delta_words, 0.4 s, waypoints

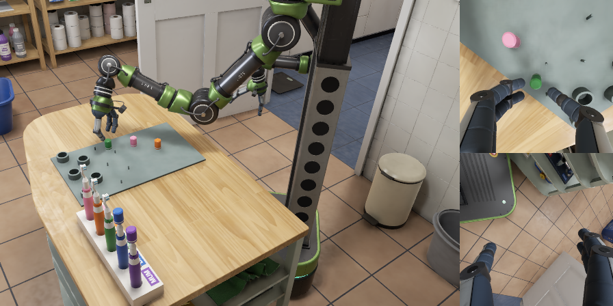R 140 1047 1795, -36 93 4, -92 -36 11, 126, tips 0 -75 146, 12 74 147, -12 74 147. L -376 909 1321, 2 100 5, -31 5 -95, 36, tips 0 27 145, 12 -26 147, -12 -26 146. Base. Camera 1806, 4 59 81, 100 -6 0

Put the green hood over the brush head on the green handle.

Ri500500500m500500500 L left 1 down 18 close 7t500497500i500504500m500503500 B500500500
